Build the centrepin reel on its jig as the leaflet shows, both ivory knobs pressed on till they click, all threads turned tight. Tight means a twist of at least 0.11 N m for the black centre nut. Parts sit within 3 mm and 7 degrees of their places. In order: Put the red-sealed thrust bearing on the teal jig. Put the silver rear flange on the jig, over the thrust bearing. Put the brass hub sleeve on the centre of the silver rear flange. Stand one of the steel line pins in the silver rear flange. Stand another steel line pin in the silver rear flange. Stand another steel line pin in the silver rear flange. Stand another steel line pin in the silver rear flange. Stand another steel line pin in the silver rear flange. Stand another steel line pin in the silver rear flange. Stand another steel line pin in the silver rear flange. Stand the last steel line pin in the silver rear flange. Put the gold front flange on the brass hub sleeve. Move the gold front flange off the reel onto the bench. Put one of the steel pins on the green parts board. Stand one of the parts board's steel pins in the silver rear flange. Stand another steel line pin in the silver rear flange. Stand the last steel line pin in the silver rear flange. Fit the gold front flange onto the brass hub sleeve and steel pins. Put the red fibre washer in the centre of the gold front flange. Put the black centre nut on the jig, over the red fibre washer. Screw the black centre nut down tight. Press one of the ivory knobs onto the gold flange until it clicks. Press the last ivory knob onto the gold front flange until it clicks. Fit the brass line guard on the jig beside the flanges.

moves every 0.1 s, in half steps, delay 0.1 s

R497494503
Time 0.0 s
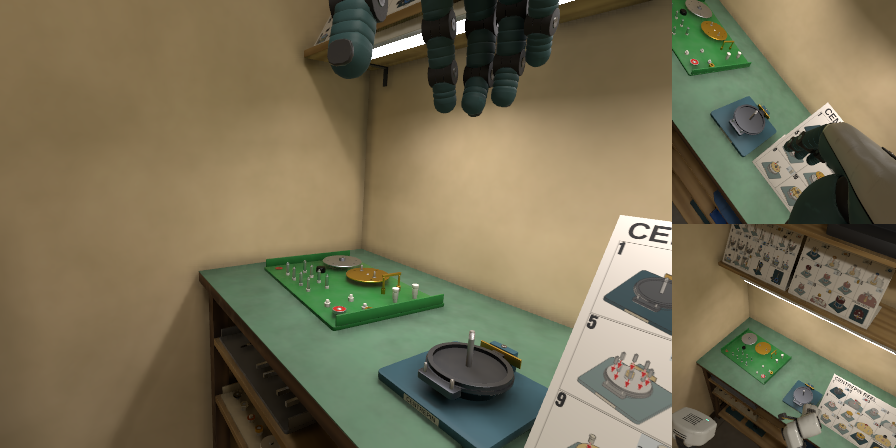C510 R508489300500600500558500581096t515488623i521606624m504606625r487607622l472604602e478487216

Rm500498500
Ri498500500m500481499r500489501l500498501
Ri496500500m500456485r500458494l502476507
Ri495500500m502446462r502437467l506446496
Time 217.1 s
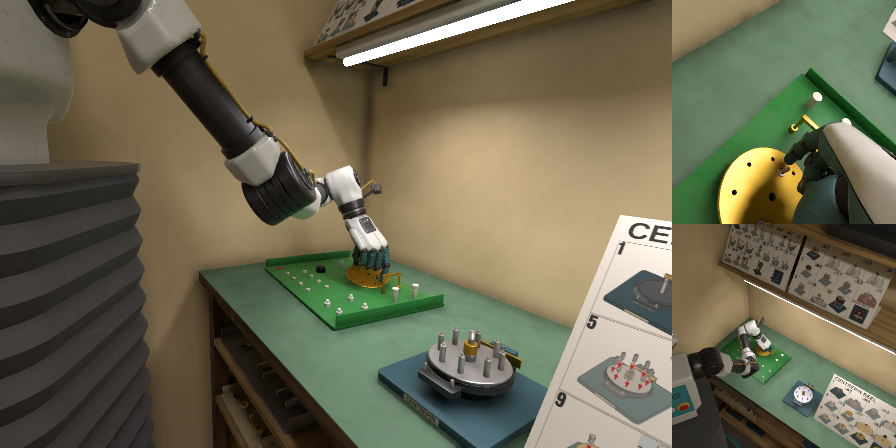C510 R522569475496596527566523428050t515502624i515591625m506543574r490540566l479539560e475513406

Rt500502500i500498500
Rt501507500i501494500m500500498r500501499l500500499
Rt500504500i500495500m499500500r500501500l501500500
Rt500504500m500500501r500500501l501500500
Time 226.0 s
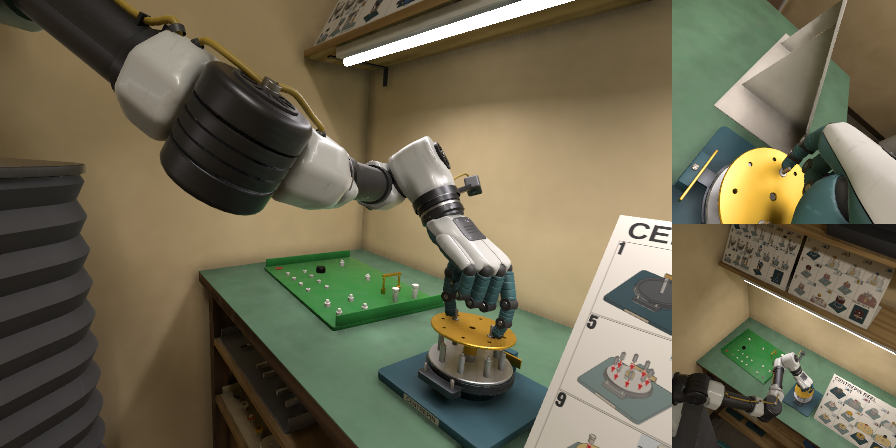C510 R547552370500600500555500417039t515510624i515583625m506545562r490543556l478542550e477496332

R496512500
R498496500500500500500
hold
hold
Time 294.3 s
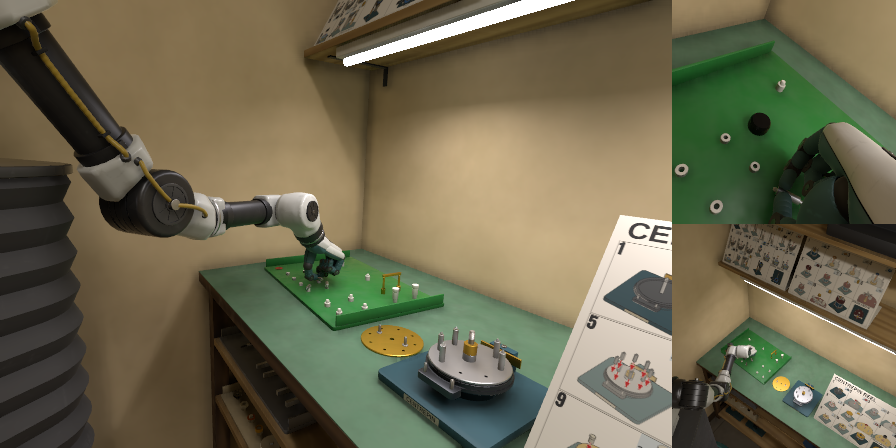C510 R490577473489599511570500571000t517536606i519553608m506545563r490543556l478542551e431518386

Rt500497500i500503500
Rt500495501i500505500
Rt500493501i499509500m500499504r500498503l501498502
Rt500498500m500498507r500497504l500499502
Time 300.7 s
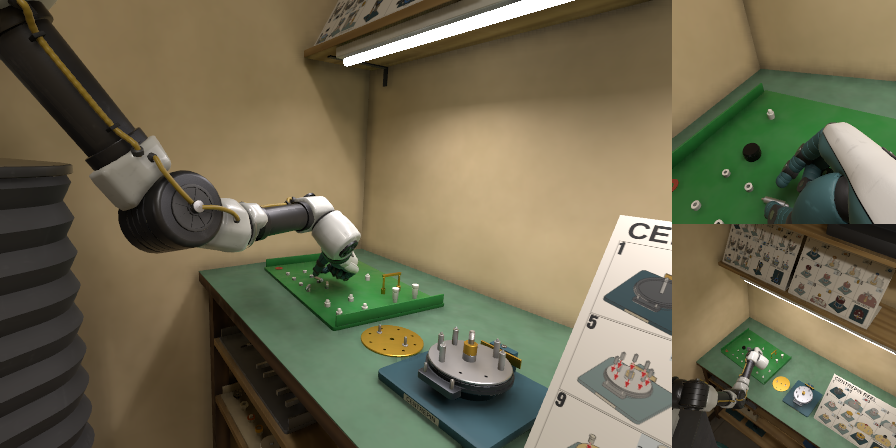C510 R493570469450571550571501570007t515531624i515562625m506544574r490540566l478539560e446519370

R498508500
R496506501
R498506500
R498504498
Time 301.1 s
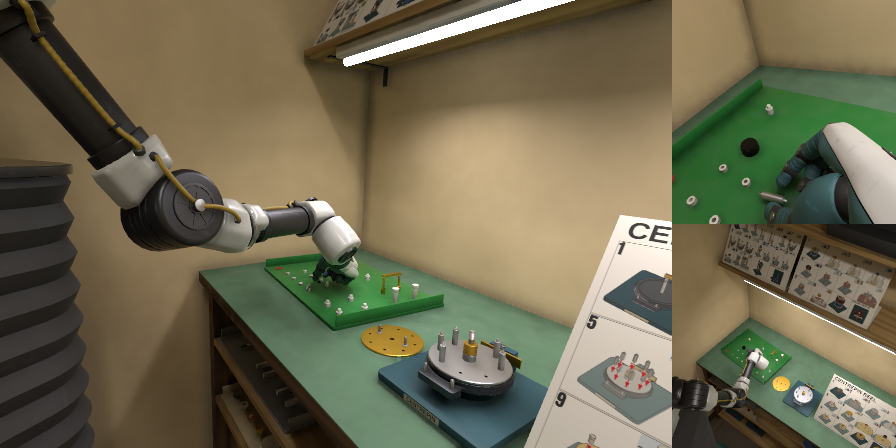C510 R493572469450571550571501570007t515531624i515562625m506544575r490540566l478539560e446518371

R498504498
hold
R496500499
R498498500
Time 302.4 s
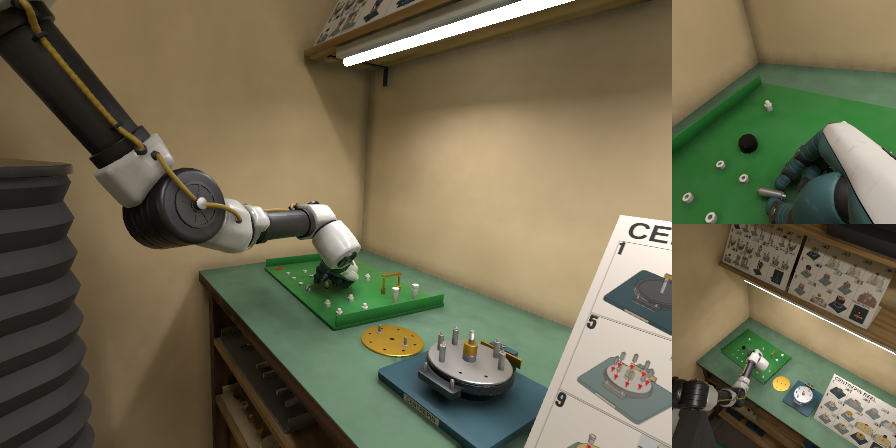C510 R493574469450571550571501570000t515536624i516558625m506544574r490540566l478539560e447518371

Rt499504500i500496500
Rt500502499i500498499m500500499
Rt501506498i501494498m500500497r500500497l501500497
Ri501496498
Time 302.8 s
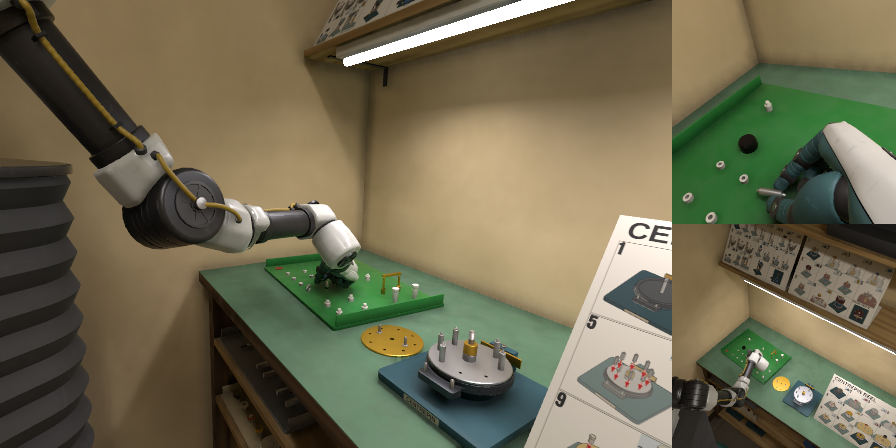C510 R493574469450571550571501570000t515537624i516557625m506544574r490540566l479539560e447518371

Rt500505499i500497499m500500497r500500497
Rm500500497r500500497l500500498
Rt500504499m500500497l500501498
Rr500501498
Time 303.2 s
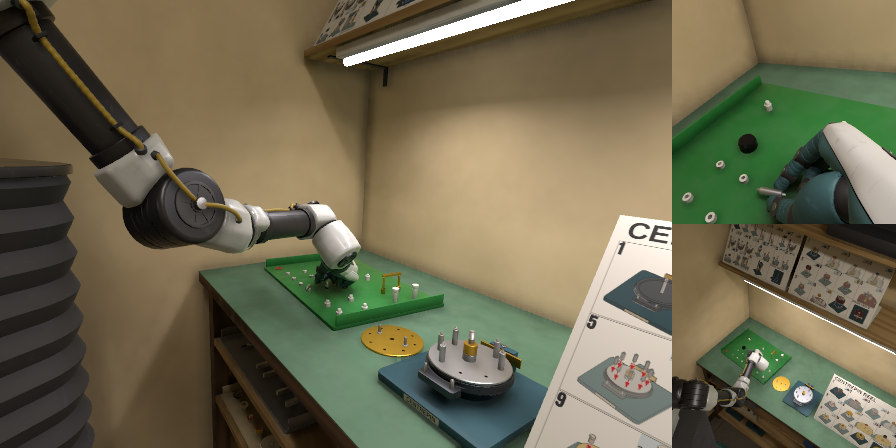C510 R493574469450571550571501570000t515538624i516557625m506544569r490540561l479540555e447518371

hold
hold
R496492499
R496486499
R496480499
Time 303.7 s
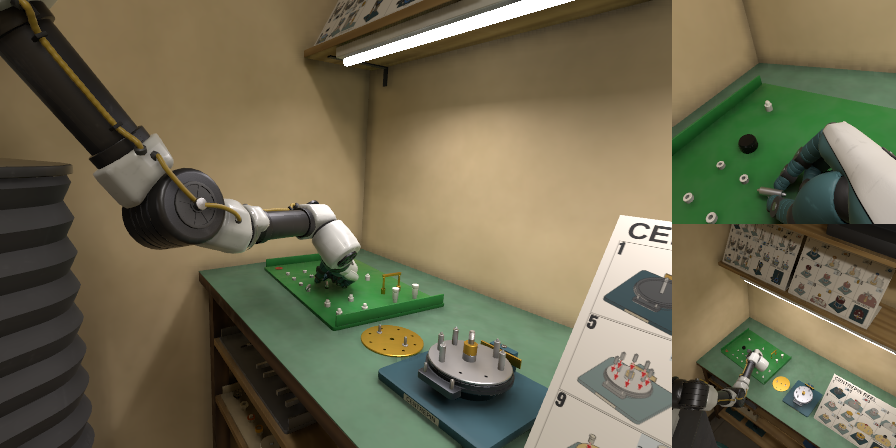C510 R493573469450571550571501570000t515538624i516557625m506544569r490541561l479540555e446518371

R498476498
R498474500
R498472500
R498470500
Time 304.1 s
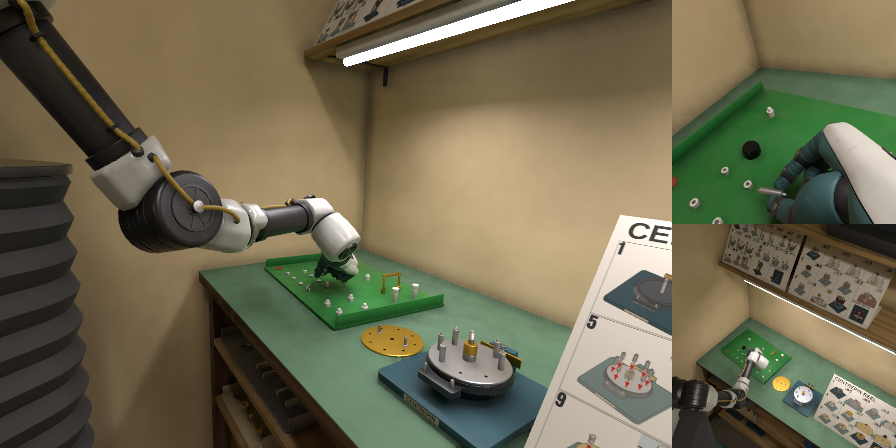C510 R493569470450571550571501570000t515538624i516557625m506544569r490541561l479540555e446519370

R498468498
R498474498
hold
hold
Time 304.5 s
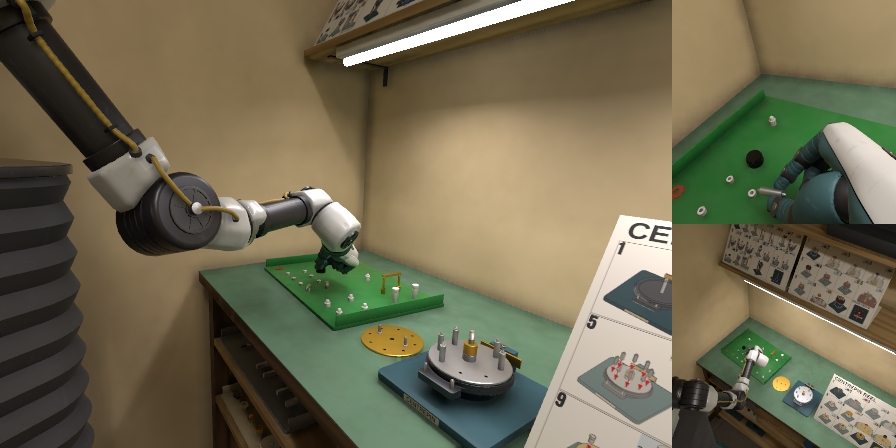C510 R493565469450571550571501570000t515538624i516557625m506544569r490541561l479540555e446519368

hold
hold
hold
R498494500
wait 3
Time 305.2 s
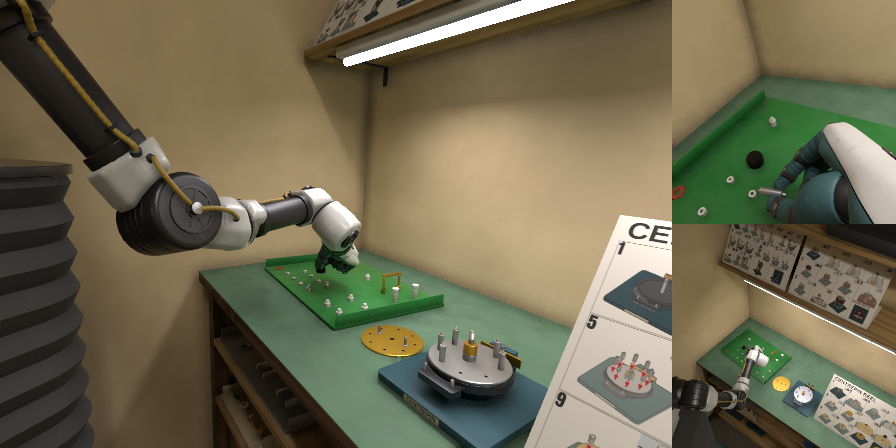C510 R493565470450571550571501570000t515538624i516557625m506544569r490541561l479540555e446519368

R496496501499500496500
R496494501497500490500
R494494503492500483500
R492492503486498476500
R490492503484496470500
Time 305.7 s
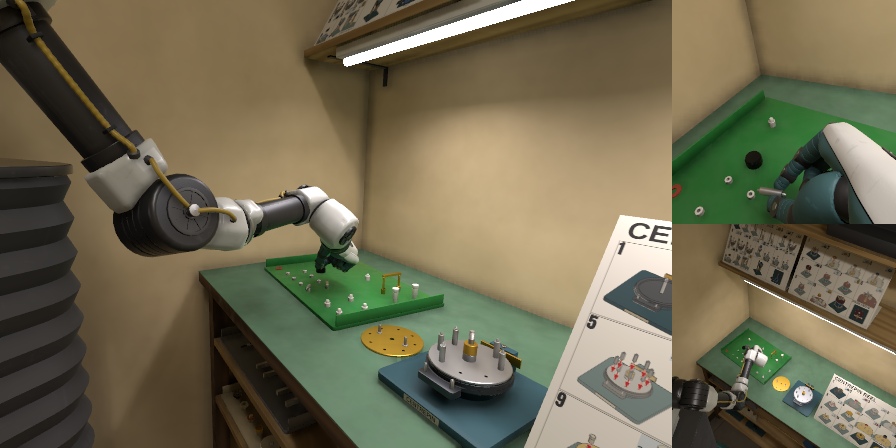C510 R493565470455576547571498570000t515538624i516557625m506544569r490541561l479540555e444520369

R490492503483496466500
R490492503481496464500
R490492503481498464500
R493492505479496465500
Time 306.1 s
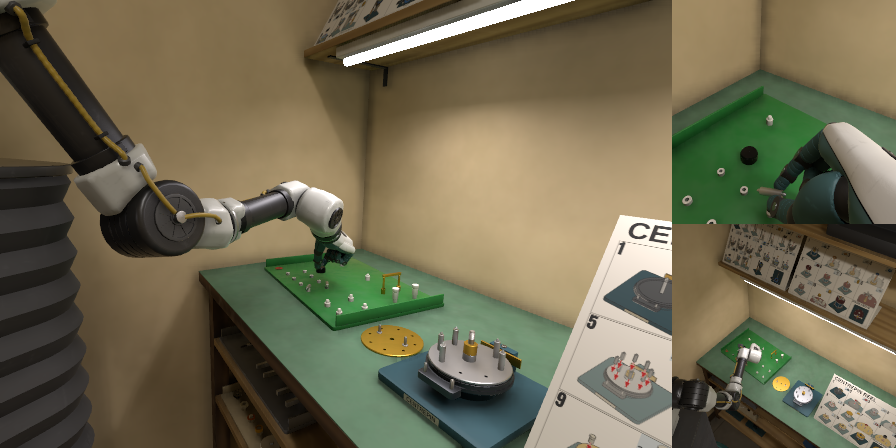C510 R492564470473589536568491573000t515538624i516557625m506544569r490541561l479540555e437522373

R490494503479496467500
R491494505479496467500
R490494503479496467500
R491494505479496465500
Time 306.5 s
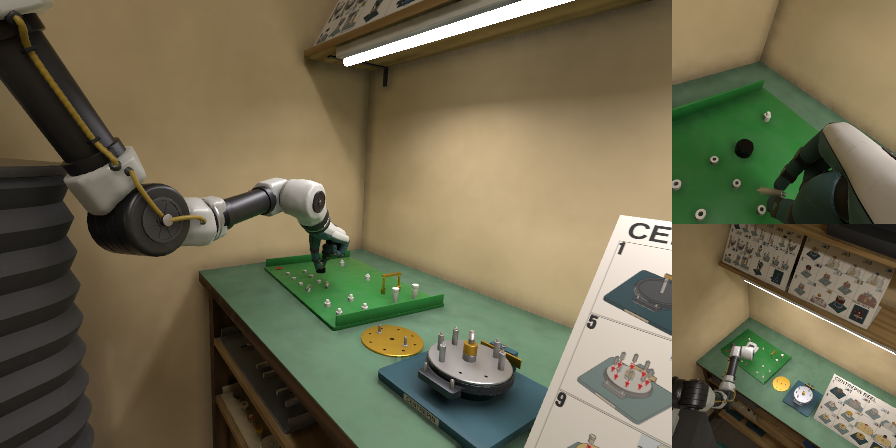C510 R492564471493597523563486576000t515538624i516557625m506544569r490541561l479540555e430523378

R490494503477496465500
R491496505477496467500
R490496503477496467500
R490498503477494467500
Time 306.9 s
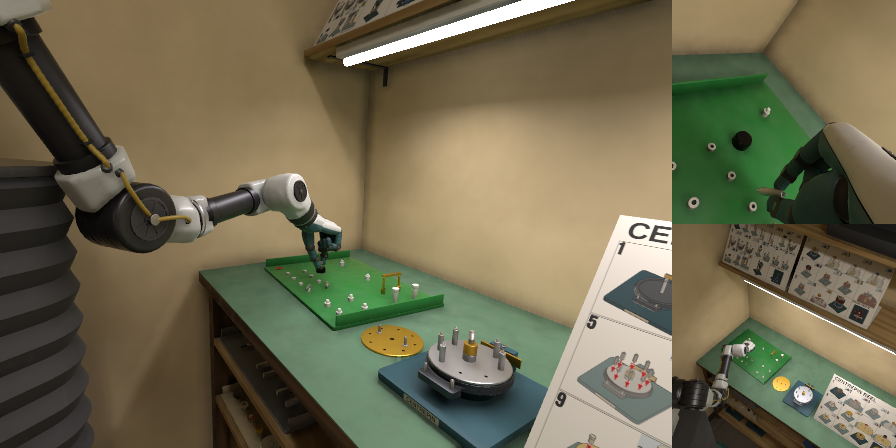C510 R491564471515599508558485580000t515538624i516557625m506544569r490541561l479540555e424522383

R490496503477494467500
R493496505477496467500
R493498505475496467500
R491500505475496469500
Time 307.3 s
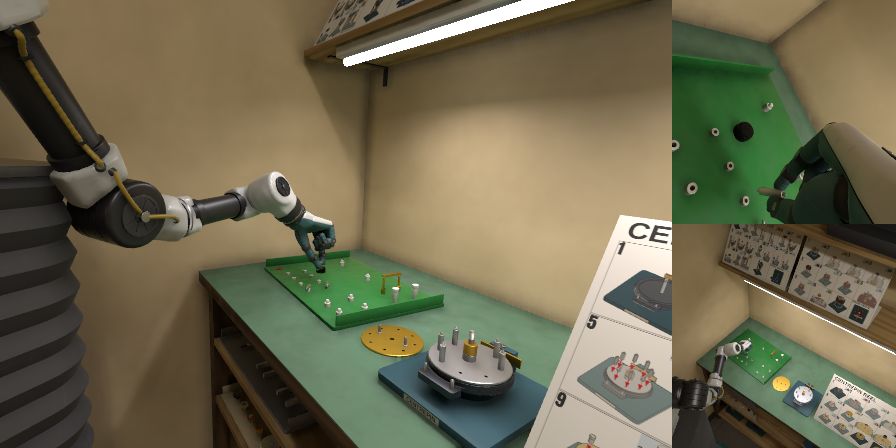C510 R491563471536593494552486584000t515538624i516557625m506544569r490541561l479540555e419521387

R490502503475496469500
R490502503475498469500
R492502503475498469500
R492504503478496471500
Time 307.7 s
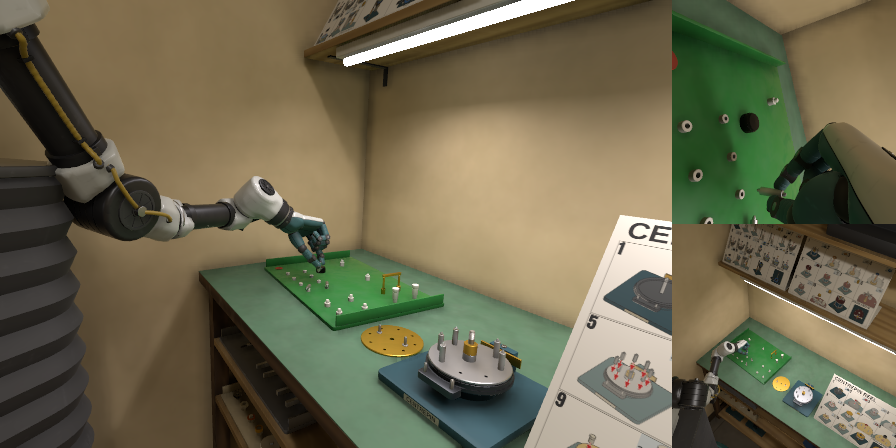C510 R490564472555581479547490588000t515538624i516557625m506544569r490541561l479540555e416519391

R494508501480496475500
R494514501488498484500
R496518501495500493500
R498516498498500498500
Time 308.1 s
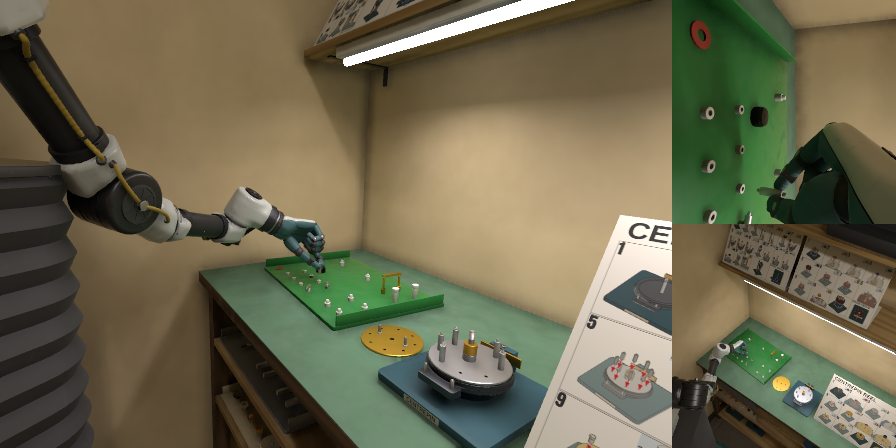C510 R490566472566570472545494589000t515538624i516557625m506544569r490541561l479540555e417517393

hold
hold
hold
R498498500
R498500500
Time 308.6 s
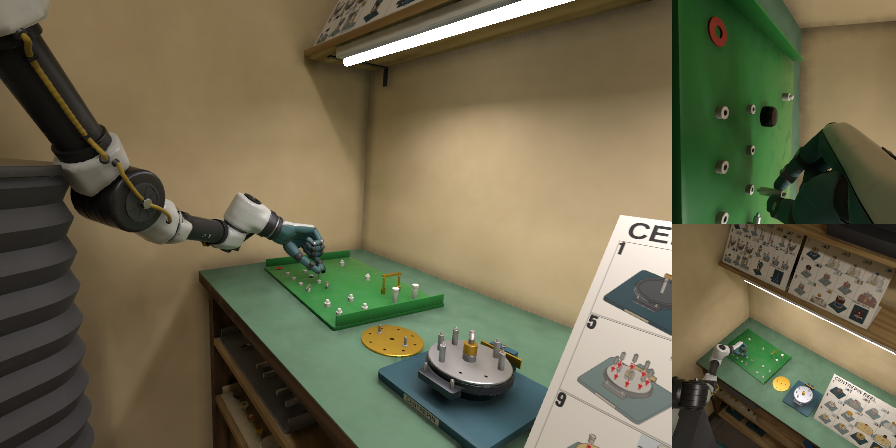C510 R490568472566569471544494589000t515538624i516557625m506544569r490541561l479540555e417517393

R498502500
R498504498
hold
R498500498
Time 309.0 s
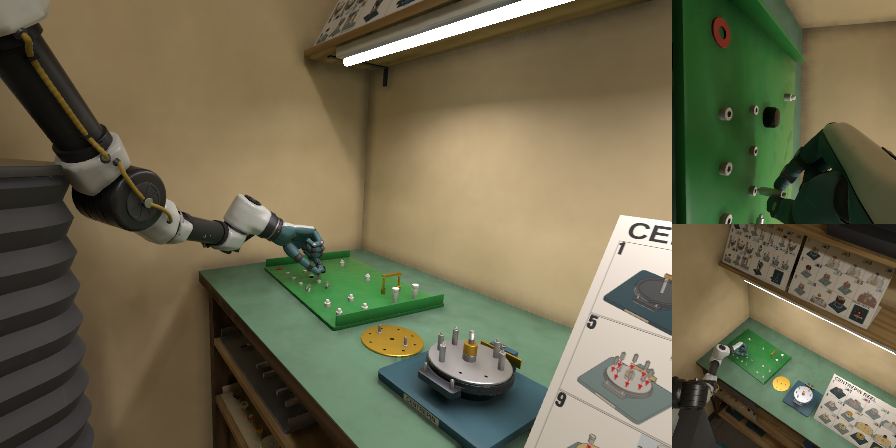C510 R490569472566569471544494589000t515538624i516557625m506544569r490541561l479540555e418517393

hold
hold
hold
R498494500
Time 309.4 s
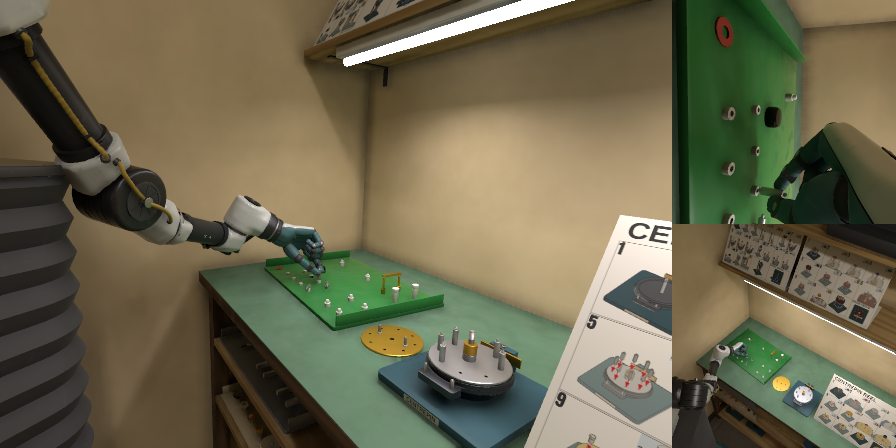C510 R490569472566569471544494589000t515538624i516557625m506544569r490541561l479540555e418517393

R498492498
hold
hold
R496498499
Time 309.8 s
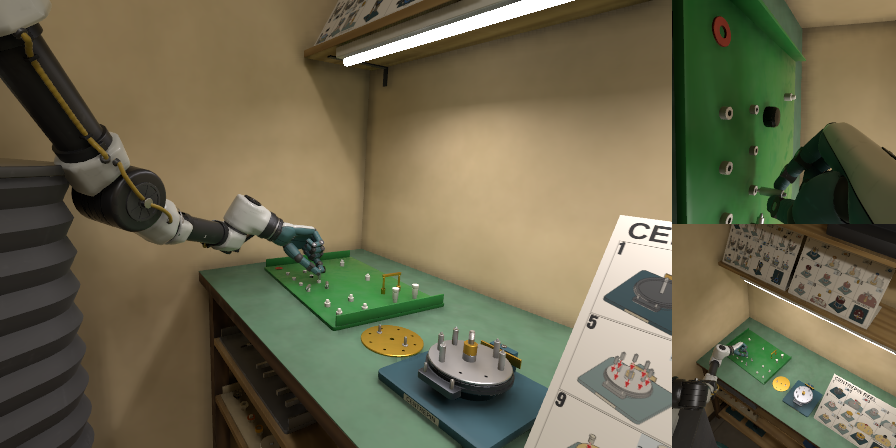C510 R490569472566569471545494589000t515538624i516557625m506544569r490541561l479540555e417517393

R496500499
hold
hold
hold
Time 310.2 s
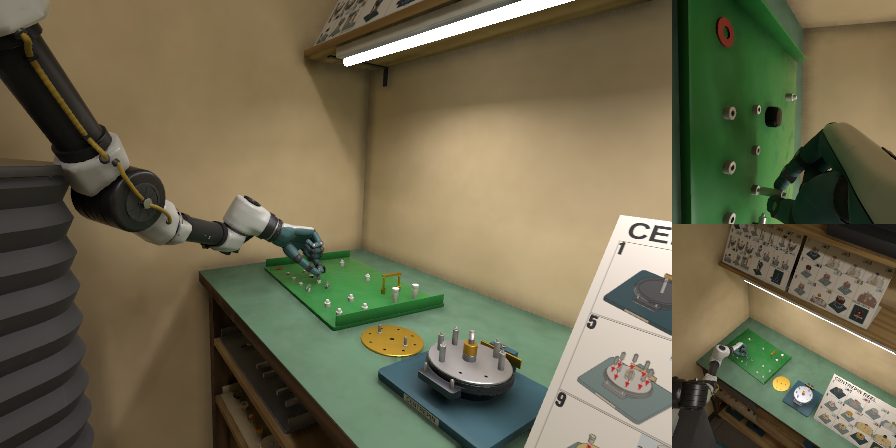C510 R490569472566569471544494589000t515538624i516557625m506544569r490541561l479540555e417517393

R498498498
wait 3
R498498500
R498500500
hold
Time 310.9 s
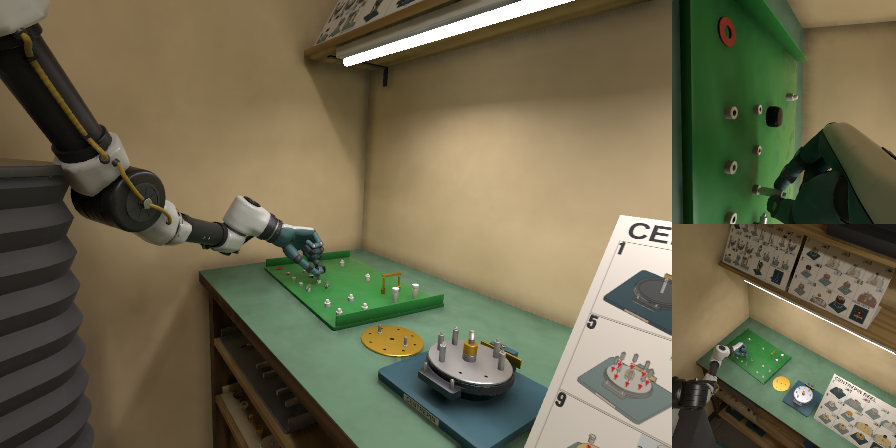C510 R490570472566569471544494589000t515538624i516557625m506544569r490541561l479540555e417517393

hold
hold
R498496498t501502499i500498499
Rt499500500i500499500
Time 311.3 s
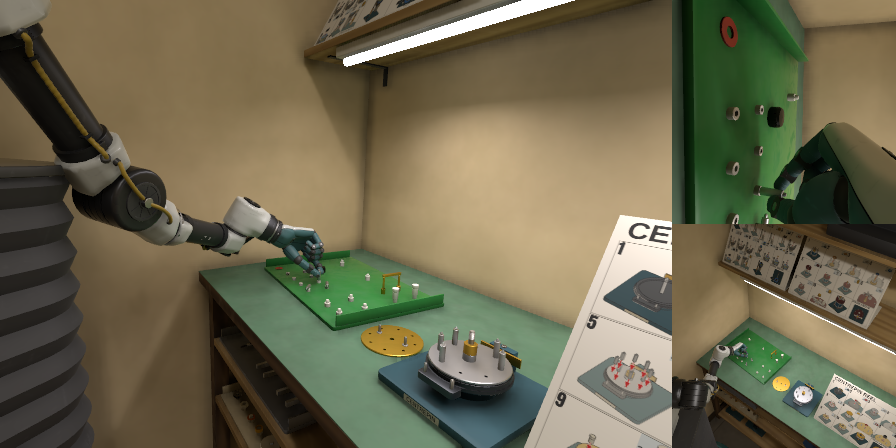C510 R490570472566569471544494589000t515538624i516557625m506544569r490541561l479540555e418517393

Rt500498500i500502500
Rt500496500i500504500
Rt500493500i499506500m500500501r500500501l500500501
Rt500495500i499504500m500500502r500500502l500500502
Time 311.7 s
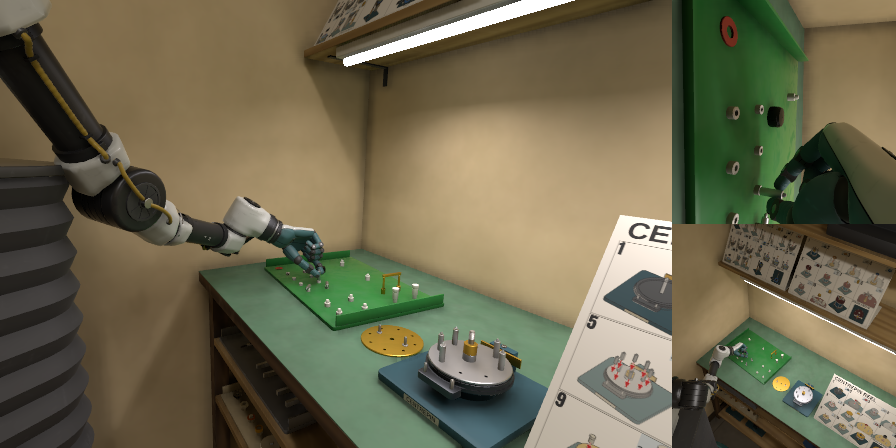C510 R490570472566569471544494589002t515534624i516560625m506544569r490541561l479540555e417517393

Rm500500502r500499503
Ri500501500m500500502r500499503l500500502
Rm500500502r500500502l500500502
Rm500500502r500500502
Rm500500502
